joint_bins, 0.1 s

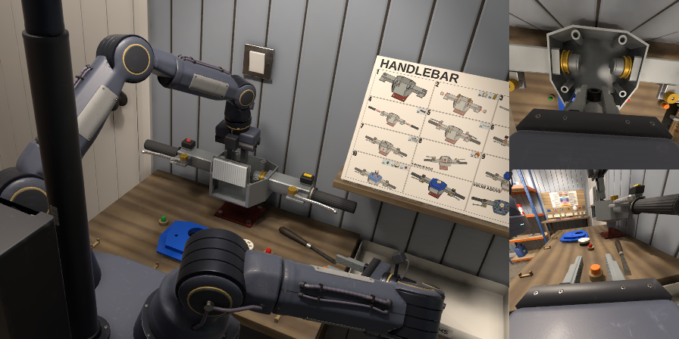R joints 67 81 47 58 8 87 -125, 481 -335 60, 18 98 -7, 98 -18 0, 42. L joints -27 57 -5 64 -18 62 31, 592 -2 189, 12 -1 -99, 0 -100 1, 25. Torso joints 560. Base. Camera -473 -458 850, 81 31 -50, 40 -91 9

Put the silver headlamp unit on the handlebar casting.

128 128 128 128 128 128 128 98 129 130 128 129 128 124 128 0 128 128 128 128
